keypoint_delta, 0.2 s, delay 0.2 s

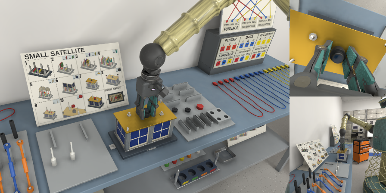R 56 576 722, 0 100 -1, -88 -1 -48, 36. Camera 1518, 5 57 82, 100 -9 0

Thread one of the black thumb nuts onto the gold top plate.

R500498500506501502496501496
